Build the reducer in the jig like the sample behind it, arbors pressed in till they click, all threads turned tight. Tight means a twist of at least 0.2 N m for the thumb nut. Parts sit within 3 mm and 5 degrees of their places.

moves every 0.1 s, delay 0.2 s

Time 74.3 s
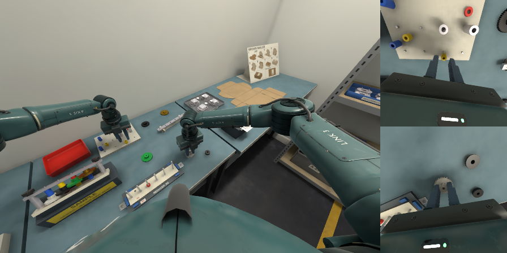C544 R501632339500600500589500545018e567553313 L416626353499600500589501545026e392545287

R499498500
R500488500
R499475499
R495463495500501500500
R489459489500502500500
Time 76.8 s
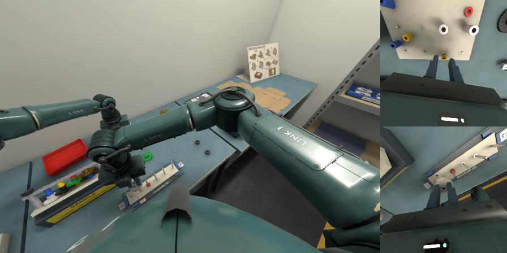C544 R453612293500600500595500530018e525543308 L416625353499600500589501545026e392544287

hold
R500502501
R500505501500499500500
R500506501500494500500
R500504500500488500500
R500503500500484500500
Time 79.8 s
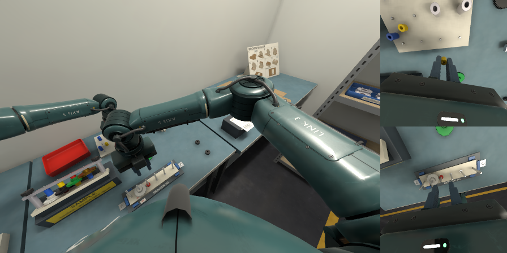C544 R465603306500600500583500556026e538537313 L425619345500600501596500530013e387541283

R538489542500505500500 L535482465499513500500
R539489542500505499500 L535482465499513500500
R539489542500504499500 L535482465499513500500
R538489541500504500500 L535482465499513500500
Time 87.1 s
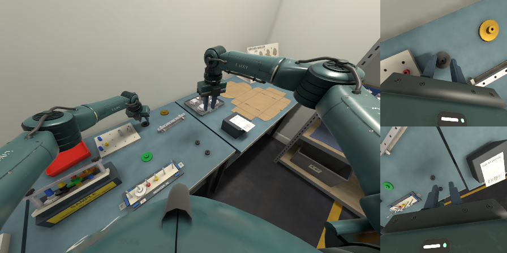C544 R523587369500600500594500535026e573531314 L430628393497592539600501507033e420555301

L501508501
L500504500500499500500
hold
hold
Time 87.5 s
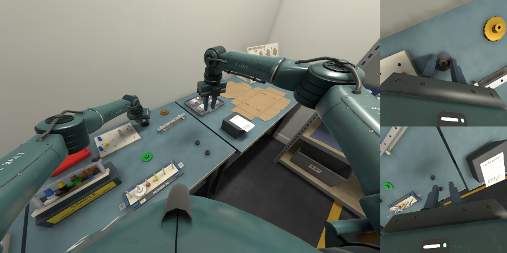C544 R523587369500600500594500535026e573531313 L430633394497592539600501507033e424558302

L500499500500500500467
hold
hold
hold
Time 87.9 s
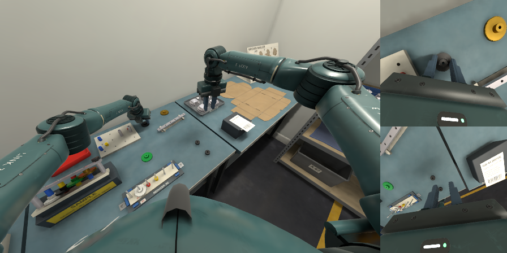C544 R523587369500600500594500535026e573531313 L430633394497592539600501507022e424558302

hold
hold
L500499500500501500500
L501490499500503500500
L502480495500505500500
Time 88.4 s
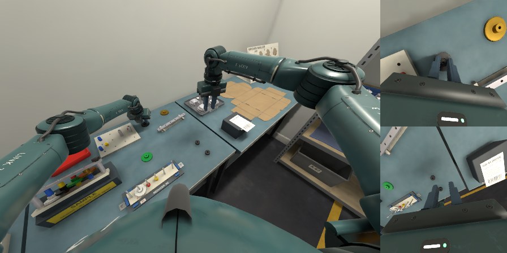C544 R523587369500600500594500535026e573531313 L430633394497592539600501507017e423558302

L504476485500508500500
L508478474500511500500e456475486
L511480464500513500500e455476482
L514482455499513499500
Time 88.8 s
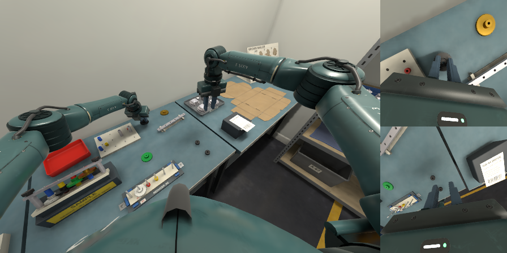C544 R523587369500600500594500535026e573531313 L432624388501592539600501496017e410550298

L516483450499513499500
L517484448500514500500
L517485448500515500500
L517485448499515500500
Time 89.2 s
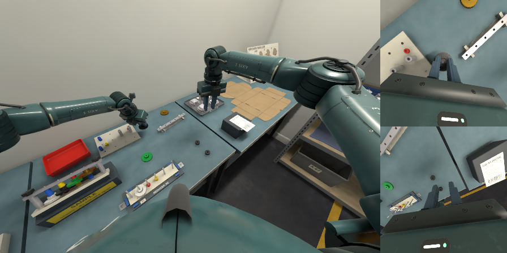C544 R523587369500600500594500535026e573531313 L439617369508592539597501477017e393543289

L516484448499515500500
L516484448499516500500
Re500501500 L517485448499516500500e482490478
L517485448499515500500e484491479
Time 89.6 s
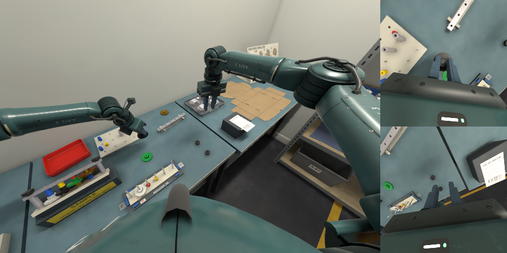C544 R523587369500600500594500535026e573531313 L445610347517592536590501457017e383539278

L517485448499515500500e486492480
L517484449499515500500
L516485448499515500500
L516485448500514500500
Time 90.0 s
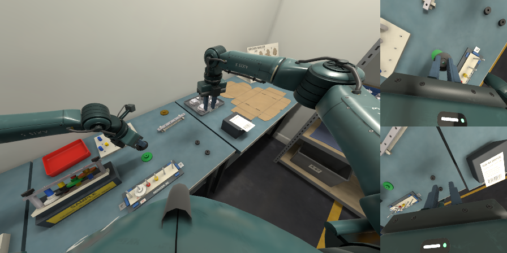C544 R523586369500600500594500535026e573531314 L453603325524592531579500438017e377535270

L516489450500514500500
L515496453499516500500
L512509463499515500500
L506526480499510499500e501509500
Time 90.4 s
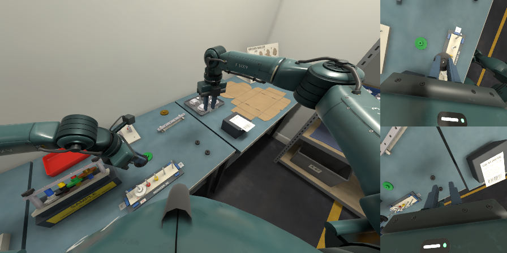C544 R523587369500600500594500535026e573531314 L459598305530592525564500423017e374535264

L502534494499505499500
L500530500500502500500
L501520500
L500509500
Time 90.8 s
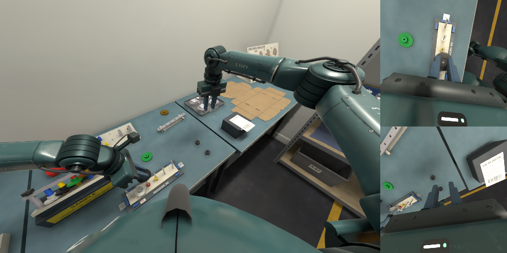C544 R523586369500600500594500535026e573531313 L461610299533592521556499417017e374539264

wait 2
L500500500
hold
L499502499
L499503499
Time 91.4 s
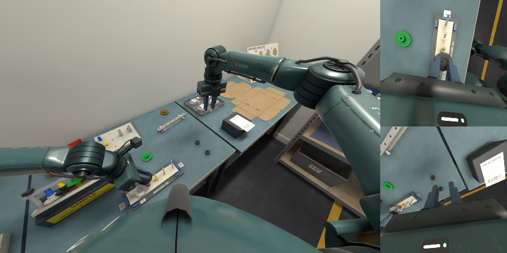C544 R523586369500600500594500535026e573531313 L461612299532592522556500417017e374540265

L499504499
L500504500500497500500
L500503501500492500500
L500502501500487500500
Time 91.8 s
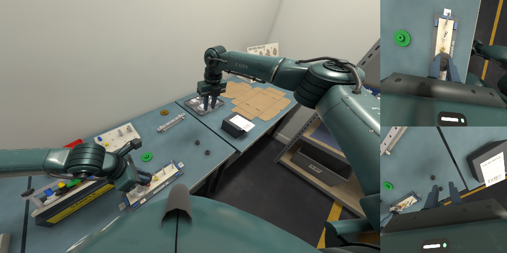C544 R523586369500600500594500535026e573531313 L461614299532592522557500418017e374541265

L500503501501484500500
L500503500501484500500
L499504500500484500500
L500504501500487499500
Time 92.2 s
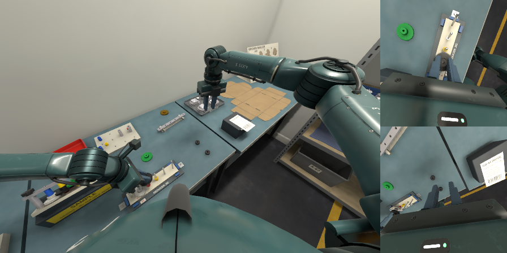C544 R523586369500600500594500535026e573531314 L460614299527592529573500432017e375544266

hold
hold
hold
L500509500
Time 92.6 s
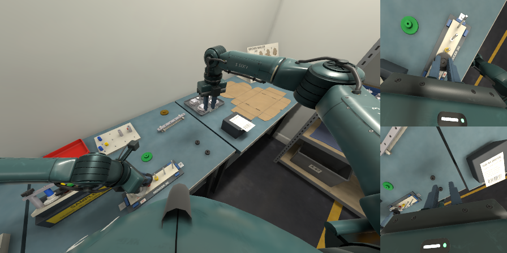C544 R523586369500600500594500535026e573531314 L460615299524592532580500441017e376546267

L500517500
L499521500
L500518500
L500513500
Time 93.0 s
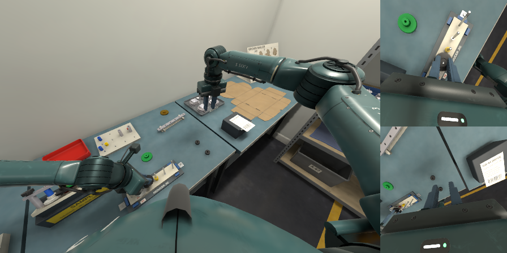C544 R523586369500600500594500535026e573531313 L460621299524592532580500440017e377549268

L500508500500500501510
L500502500500500500509
L500496500
L500483500e498488500
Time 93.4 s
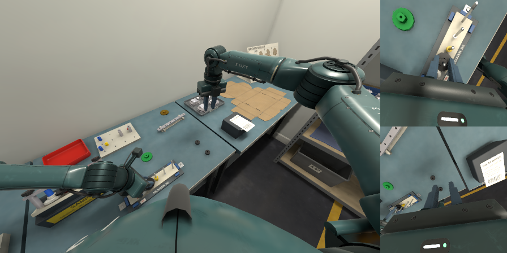C544 R523586369500600500594500535026e573531313 L460625299524592532580500440026e377551268

L499472501499499501500
L493465504498494502500
L485466509497490502500
L472475520496487502500
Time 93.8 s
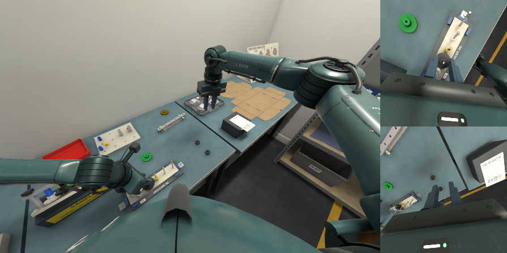C544 R523586369500600500594500535026e573531313 L459615300522592531582500443026e376544268

L460486530496486502500
L454494535496486502500
L453497535496486502500
L453498535496485502500
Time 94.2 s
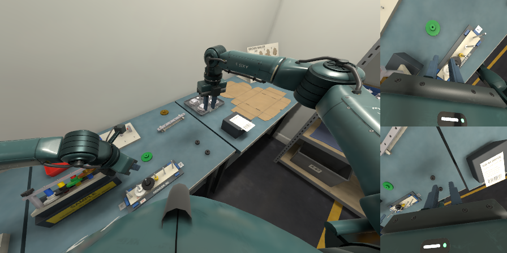C544 R523586369500600500594500535026e573531313 L445607311513595530592500460026e372539261

L452498535495484501500
L452498535495484501500
Re500500500 L453499534495485501500e502495505
L454498535496485501500e504493509
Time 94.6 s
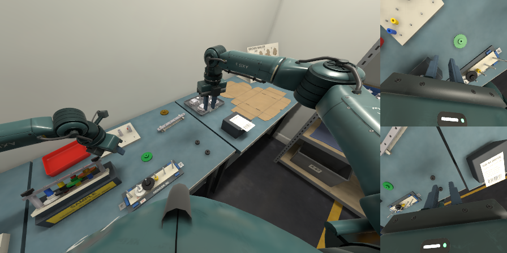C544 R523586369500600500594500535026e573531313 L424607325506597525598499481026e371538258

L454498535496485501500e506497514
L453498535495484501500e508500517
L453499534495484500500e510501520
L453499535496486500500e512500522
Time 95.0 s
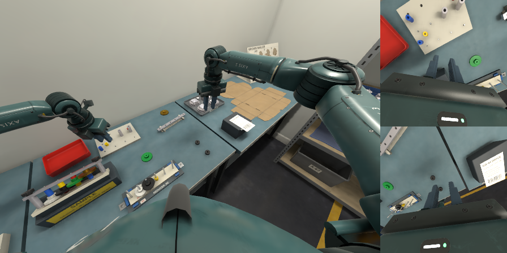C544 R523586369500600500594500535026e573531314 L405606340500598518600500503026e374537263

L454500534496487500500
L458505532496485500500
L464513527496484499500
L477528517497488500500
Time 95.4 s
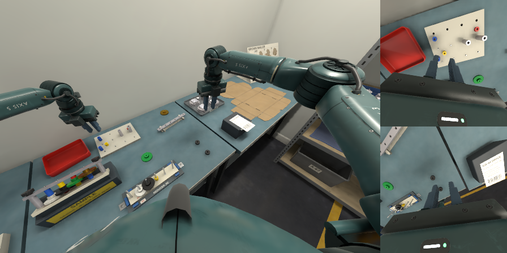C544 R523586369500600500594500535026e573531314 L386607354498599511597500524026e380538274

L490539507498493500500
L498537501499497500500
L499527500
L500514501
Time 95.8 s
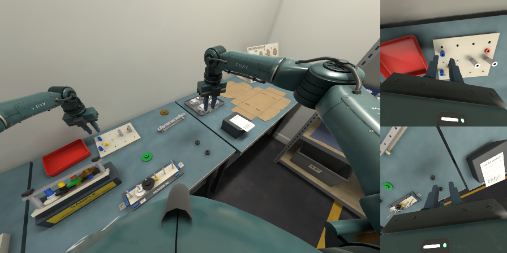C544 R523586369500600500594500535026e573531313 L380620358498600507594500535026e387545282

L500505500
hold
hold
L499505499500499501500
